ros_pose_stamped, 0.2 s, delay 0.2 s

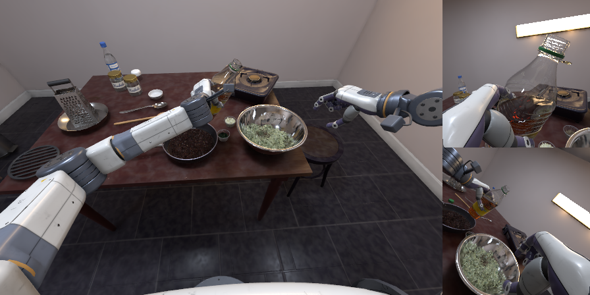R 529 -349 273, 37 21 -91, 79 45 42, 33, tips 15 14 124, 15 79 125, 6 44 74, -10 40 66, -21 39 60. L 716 -30 236, 56 -43 -71, -83 -34 -45, 67, tips 19 -5 125, 21 -87 125, 3 -87 126, -13 -85 122, -27 -86 110. Base. Camera 130 -6 610, 66 -5 -75, -7 -100 0
right_pose: {position: {x: 0.5286, y: -0.3491, z: 0.2730}, orientation: {x: 0.489, y: 0.845, z: 0.187, w: 0.108}}
right_gripper: {position: 0.0326}
right_thumb: {thumb_x: 0.0151, thumb_y: 0.0138, thumb_z: 0.1243}
right_index: {index_x: 0.0148, index_y: 0.0790, index_z: 0.1250}
right_middle: {middle_x: 0.0064, middle_y: 0.0438, middle_z: 0.0744}
right_ring: {ring_x: -0.0098, ring_y: 0.0402, ring_z: 0.0659}
right_little: {little_x: -0.0214, little_y: 0.0388, little_z: 0.0598}
left_pose: {position: {x: 0.7159, y: -0.0296, z: 0.2360}, orientation: {x: -0.723, y: 0.575, z: -0.382, w: 0.008}}
left_gripper: {position: 0.0669}
left_thumb: {thumb_x: 0.0192, thumb_y: -0.0050, thumb_z: 0.1247}
left_index: {index_x: 0.0208, index_y: -0.0873, index_z: 0.1254}
left_middle: {middle_x: 0.0033, middle_y: -0.0866, middle_z: 0.1260}
left_ring: {ring_x: -0.0130, ring_y: -0.0854, ring_z: 0.1219}
left_little: {little_x: -0.0270, little_y: -0.0860, little_z: 0.1102}
base: {forward: 0.0000, left: 0.0000, turn_left: 0.000}

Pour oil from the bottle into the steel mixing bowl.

right_pose: {position: {x: 0.5273, y: -0.3486, z: 0.2734}, orientation: {x: 0.489, y: 0.845, z: 0.186, w: 0.109}}
right_gripper: {position: 0.0327}
right_thumb: {thumb_x: 0.0150, thumb_y: 0.0139, thumb_z: 0.1243}
right_middle: {middle_x: 0.0065, middle_y: 0.0438, middle_z: 0.0745}
right_ring: {ring_x: -0.0098, ring_y: 0.0402, ring_z: 0.0658}
right_little: {little_x: -0.0212, little_y: 0.0393, little_z: 0.0593}
left_pose: {position: {x: 0.6793, y: 0.0711, z: 0.2403}, orientation: {x: -0.765, y: 0.480, z: -0.427, w: -0.050}}
left_gripper: {position: 0.0523}
left_thumb: {thumb_x: 0.0213, thumb_y: -0.0665, thumb_z: 0.1027}
left_index: {index_x: 0.0207, index_y: -0.0549, index_z: 0.1195}
left_middle: {middle_x: 0.0043, middle_y: -0.0649, middle_z: 0.1210}
left_ring: {ring_x: -0.0118, ring_y: -0.0798, ring_z: 0.1209}
left_little: {little_x: -0.0272, little_y: -0.0871, little_z: 0.1102}
base: {forward: 0.0000, left: 0.0001, turn_left: 0.000}
